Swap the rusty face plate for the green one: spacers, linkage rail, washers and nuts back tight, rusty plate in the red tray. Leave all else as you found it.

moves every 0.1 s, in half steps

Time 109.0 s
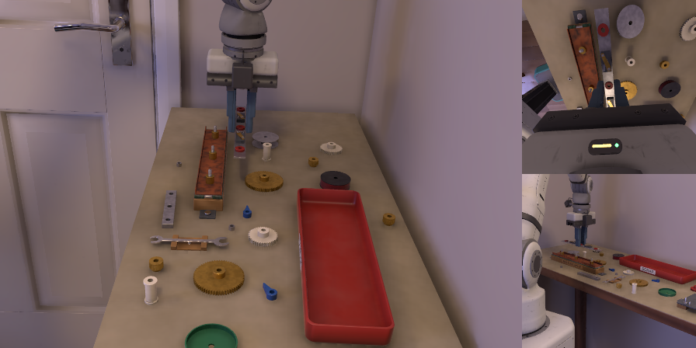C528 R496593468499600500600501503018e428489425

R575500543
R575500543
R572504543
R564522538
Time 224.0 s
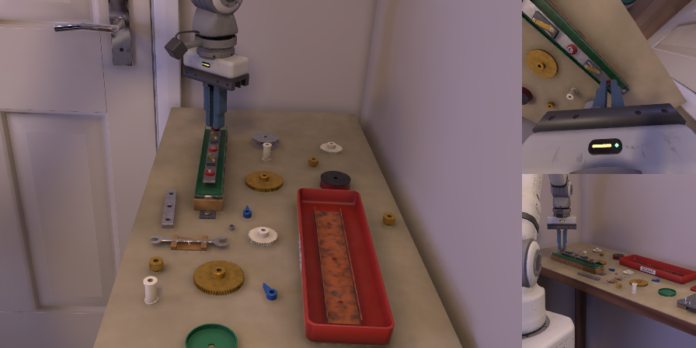C528 R482598482500600500420500560007e424489431

hold
R500500500502492501510
R500500500502482501506
R500500500500462500500
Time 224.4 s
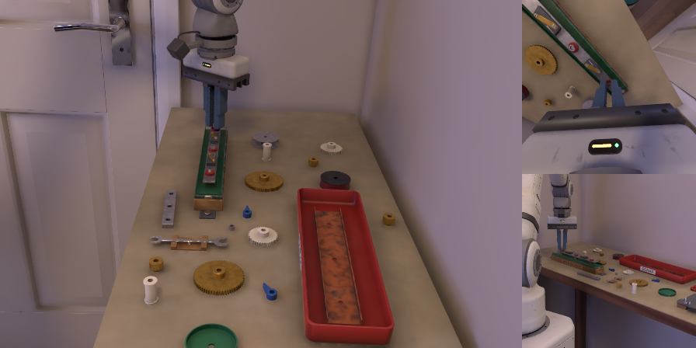C528 R482598482500600500415500553013e424489431

R500500500501438498500
R500500500501414498500
R500498500500396500500
R500498500500388500500
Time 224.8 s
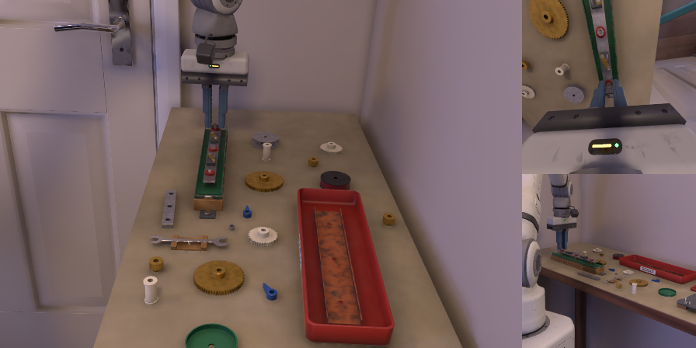C528 R482598482500600500400500491013e424489431

R500500500500386500500
R500500500500386500500
R500500500500386500500
R500500500500388500500
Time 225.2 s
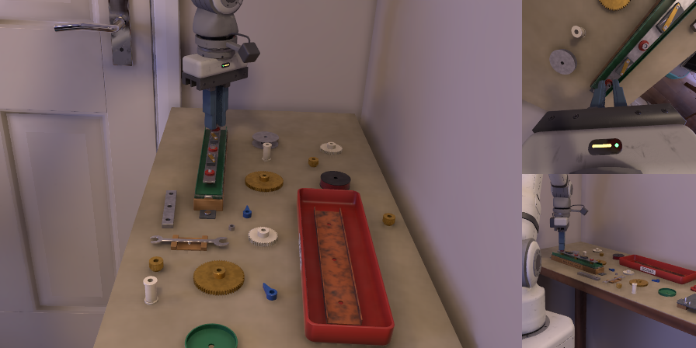C528 R482598482500600500439500421013e424489431

R500500500500388500500
R500500500500386500500
R500500500500386500500
R498498499501386498500
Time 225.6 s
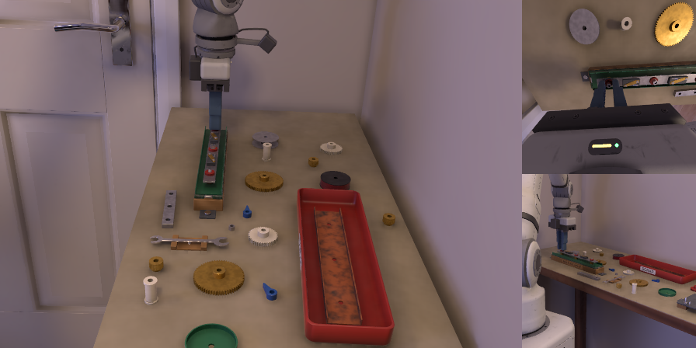C528 R482598482500600500516500401013e424489431

R500498500501386498500
R500500500500386500500
R500500500498386499500
R500500500498386499500
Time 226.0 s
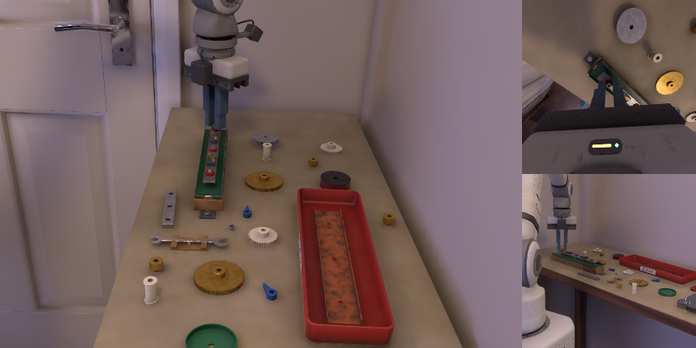C528 R482598482500600500583500445013e424489431

R498498499500388500500
R500500500500388500500
R500500500500386500500
R500500500500386500500
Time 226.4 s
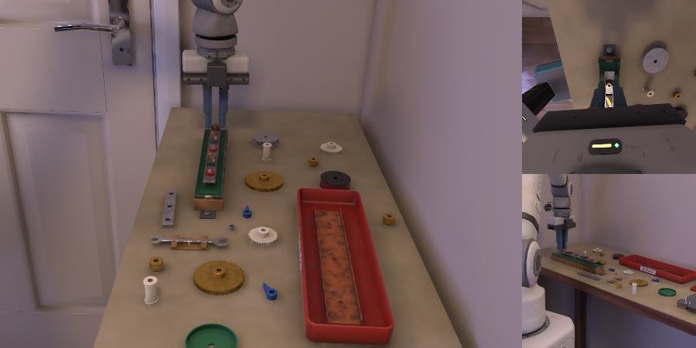C528 R482598482500600500597500523013e424489431

R500500500500386500500
R500500500500386500500
R500500500501386498500
R500500500501388498500
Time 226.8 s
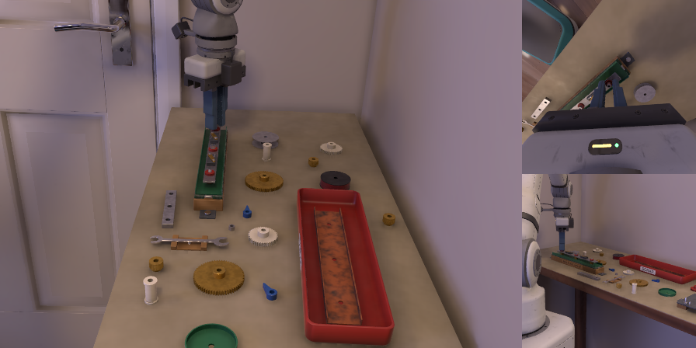C528 R482598482500600500549500587013e424489431

R498498499500394500500
R500498500500432500500
R500500500500474500500
hold
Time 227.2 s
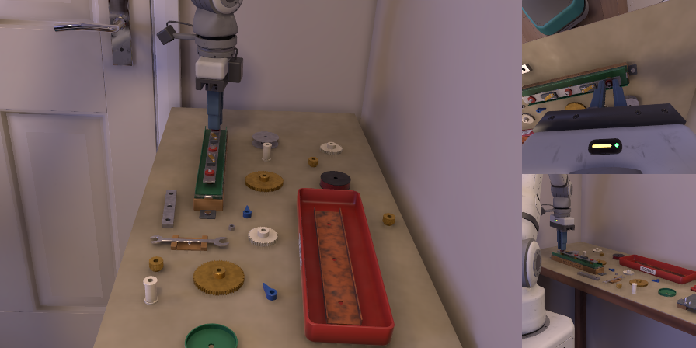C528 R482598482500600500511500599013e424489431

hold
R500500500500506500487
R500498500500516500500
R500498500500538500500
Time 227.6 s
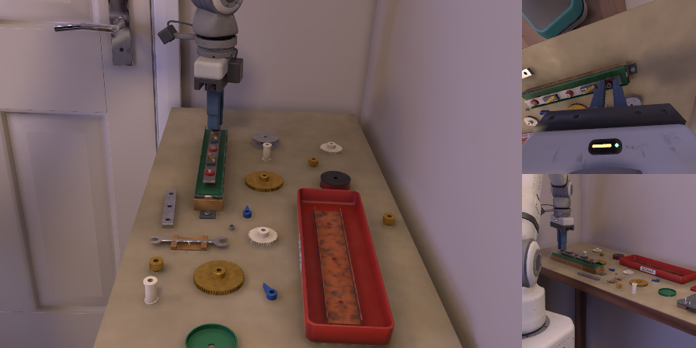C528 R482598482500600500519500598013e424489431

R500500500500562500500
R500500500500586500500
R500500500500602500500
R500500500500612500500
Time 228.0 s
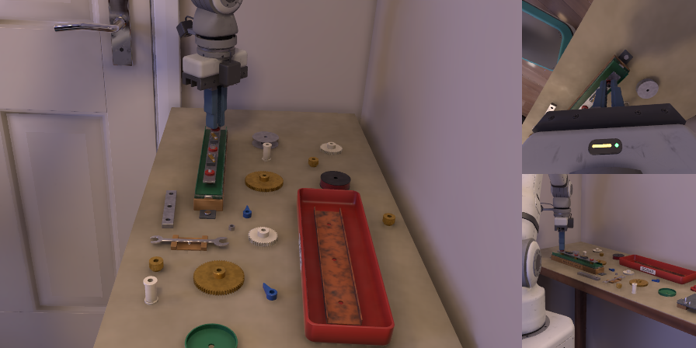C528 R482598482500600500574500567007e424489431

R500500500500614500500
R500500500500614500500
R498500499500614500500
R498500499500614500500
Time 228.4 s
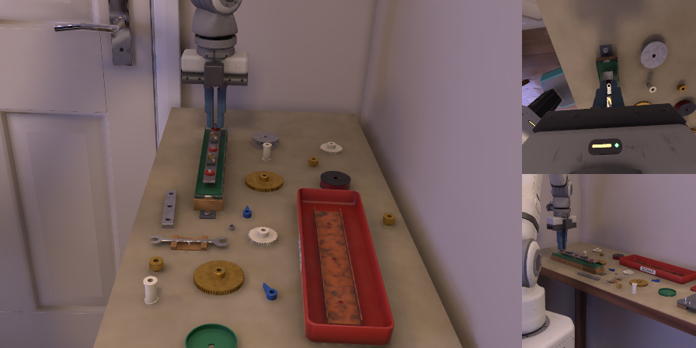C528 R482598482501600500600499491007e423489431

R498500499500612500500
R498500499501612503500
R498500499502614501500
R498500499502614501500
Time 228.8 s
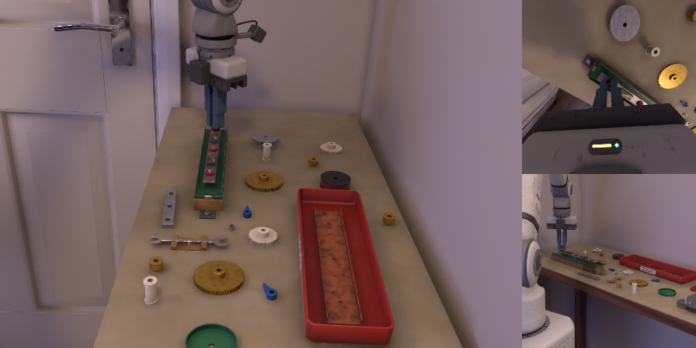C528 R482598482501600500561500421007e423489431

R498500499500614500500
R498500499499614502500
R498500499501614503500
R498500499502614501500
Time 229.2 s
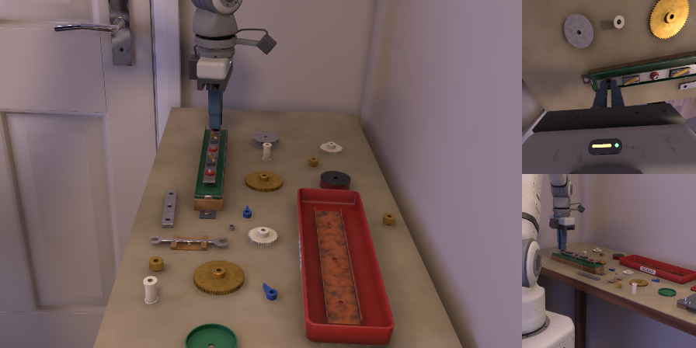C528 R482598482500600500484500401007e424489431

R498500499500614500500
R498500499500612500500
R498500499502612501500
R498500499502614501500
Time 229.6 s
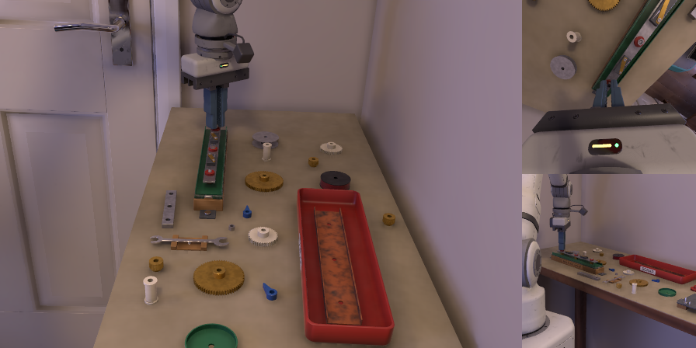C528 R482598482500600500417500444007e424489431

R498500499500614500500
R500500500500614500500
R500500500500614500500
R500500500502614501500
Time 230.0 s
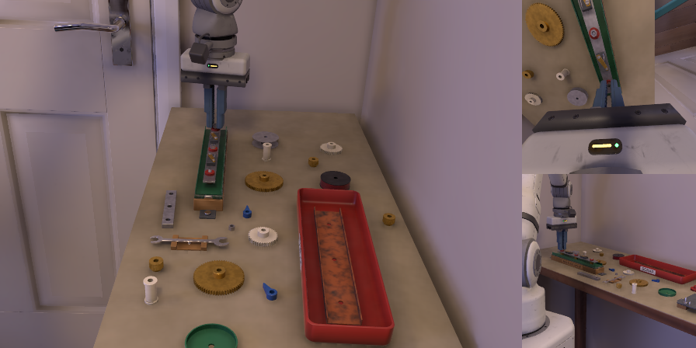C528 R482598482500600500403500523007e424489431

R500500500502606501500
R500500500500568500500
hold
R500500500500504500500
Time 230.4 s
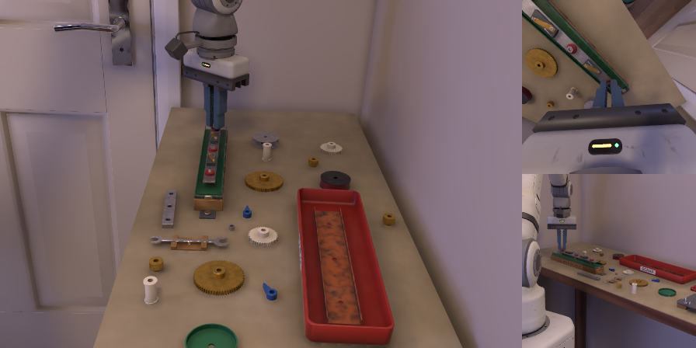C528 R482598482500600500420500560007e424489431

hold
R500500500500500500510
R500500500500494500506
R500500500500484500500
R500500500500462500500
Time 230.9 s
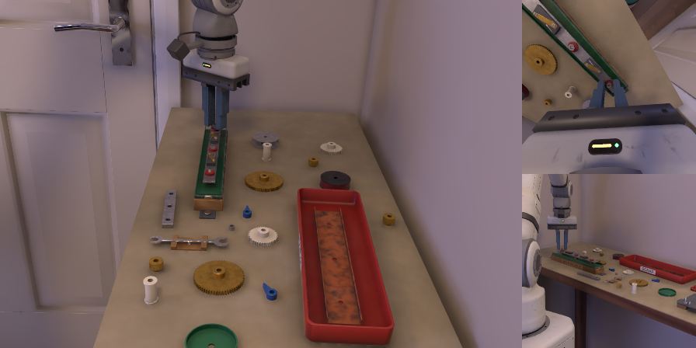C528 R482598482500600500417500556016e424489431

R500500500500438500500
R498500499500414500500
R498500499500396500500
R500498500500386500500
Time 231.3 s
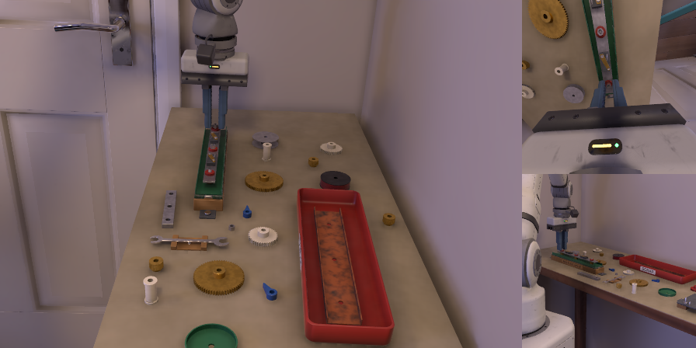C528 R482598482500600500400500491013e424489431

R500498500500384500500
R500500500500384500500
R500500500500384500500
R500500500500384500500
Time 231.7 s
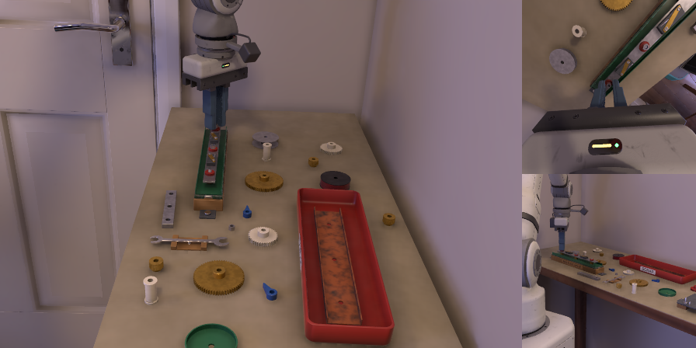C528 R482598482500600500441500420013e424489431

R500500500500384500500
R500500500500384500500
R500500500500384500500
R500500500501384498500
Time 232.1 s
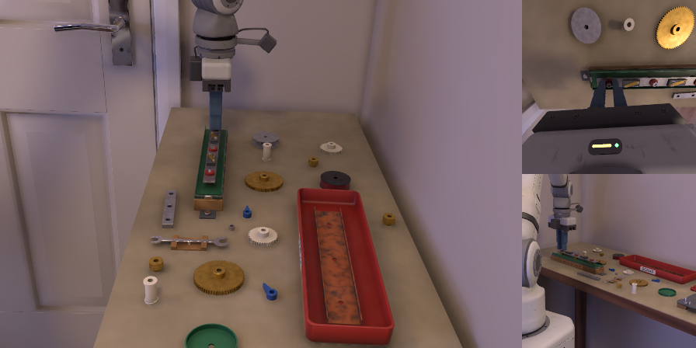C528 R482599482500600500520500402013e424490431

R500498500501384498500
R498498499500384500500
R500500500498384499500
R500500500498384499500
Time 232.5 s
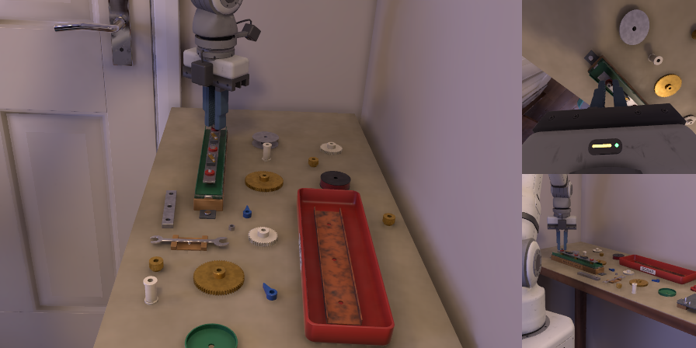C528 R482598482500600500586500450013e424489431

R500500500500384500500
R500500500500384500500
R500500500500384500500
R498500499500384500500
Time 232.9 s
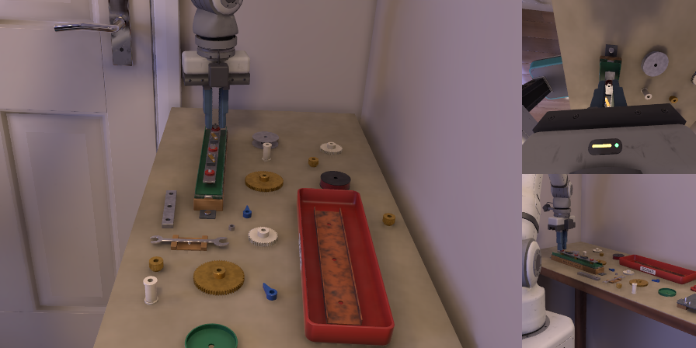C528 R482598482500600500595500531013e424489431

R500500500500386500500
R500498500500386500500
R500498500501384498500
R500500500501384498500
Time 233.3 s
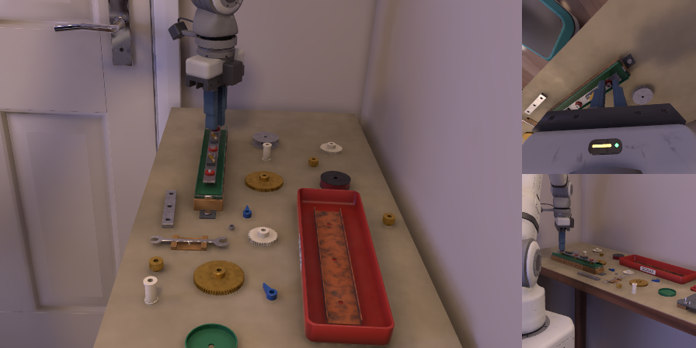C528 R482598482500600500541500591013e424489431

R500500500500392500500
R500500500500430500500
R500500500500472500500
hold
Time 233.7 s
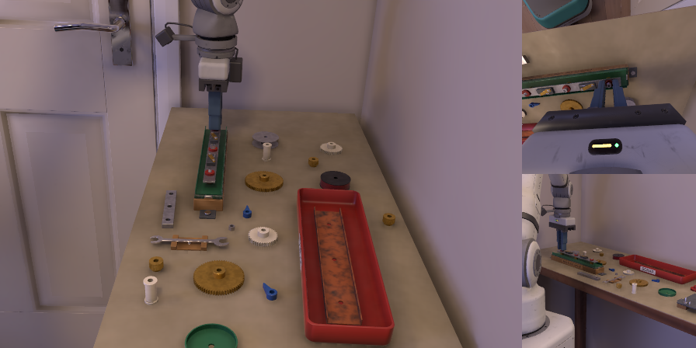C528 R482598482500600500500500600013e424489431

hold
R500500500500506500487
R498498499500516500500
R498498499500538500500
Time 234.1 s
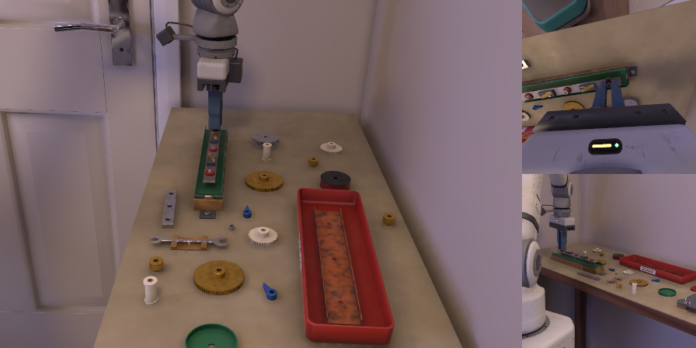C528 R482598482500600500509500600008e424489431

R500500500500562500500
R500500500500588500500
R500500500500606500500
R500500500500614500500
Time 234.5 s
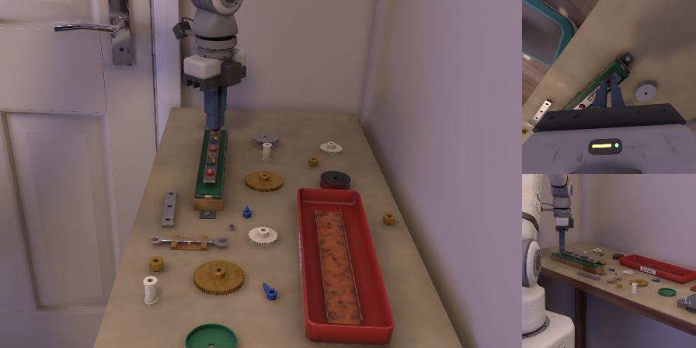C528 R482598482500600500568500573007e424489431

R500500500500616500500
R500500500500616500500
R500500500500616500500
R498500499500616500500
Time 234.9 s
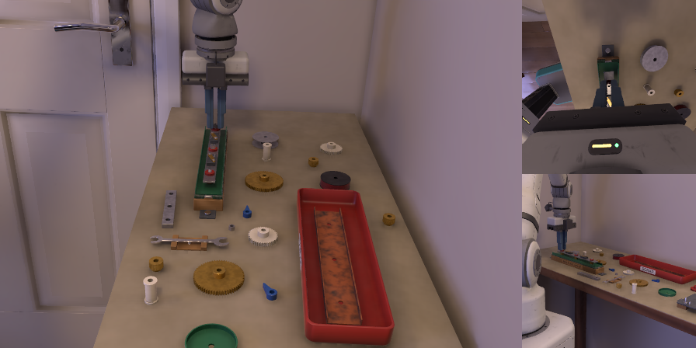C528 R482599482500600500600500498007e424489431

R498500499500616500500
R498500499502616501500
R498500499502616501500
R498500499501616503500
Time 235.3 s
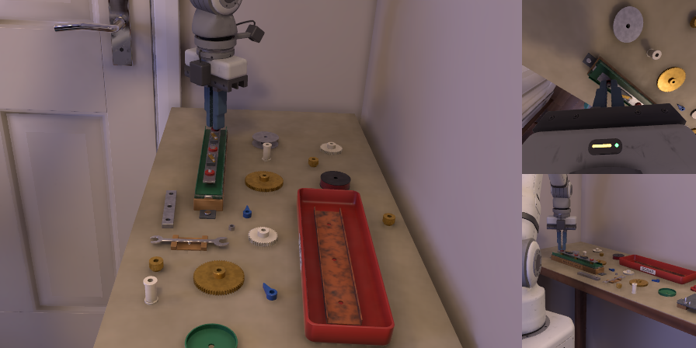C528 R482599482501600500566500424007e424489431

R498500499499616502500
R498500499499616502500
R498500499500616500500
R498500499502616501500
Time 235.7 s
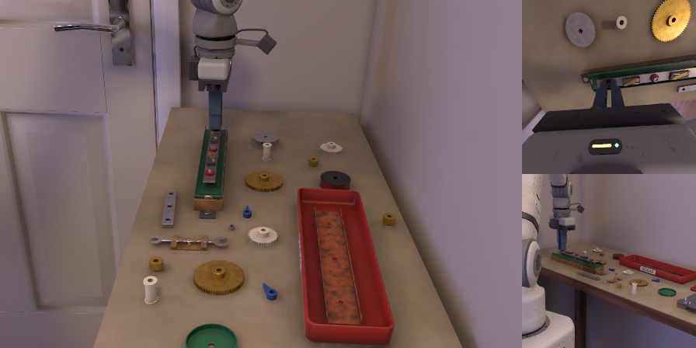C528 R482599482500600500488500401007e424489431

R498500499502616501500
R498500499500616500500
R498500499500616500500
R498500499500616500500
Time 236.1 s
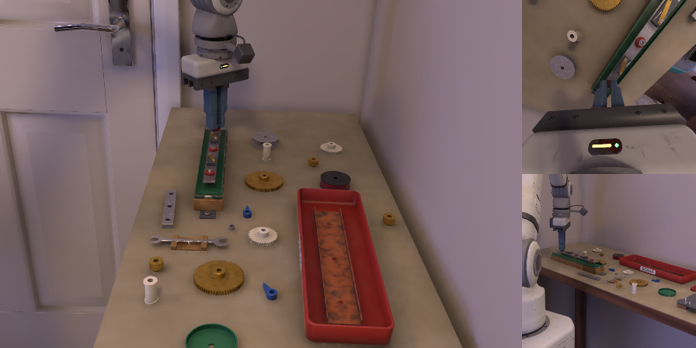C528 R482599482501600500418500443007e424489431

R500500500502616501500
R500500500502614501500
R500500500500616500500
R500500500500616500500
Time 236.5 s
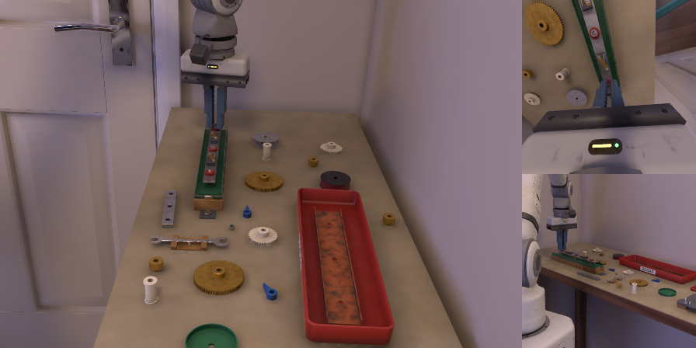C528 R482599482500600500403500523007e424489431

R500500500500608500500
R500498500500570500500
hold
R500498500500504500500
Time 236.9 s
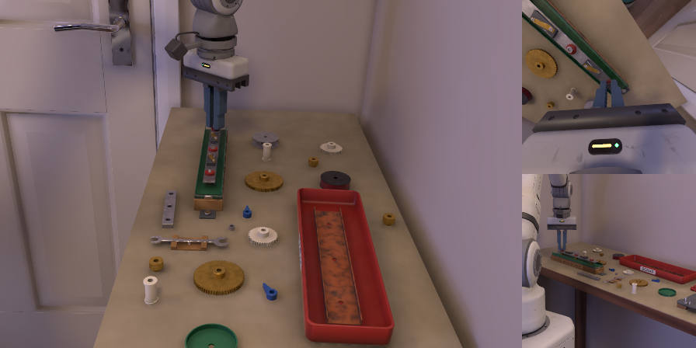C528 R482599482500600500420500560007e424489431

hold
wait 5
R500498500500494500510
R500498500500484500506
R500498500500462500500
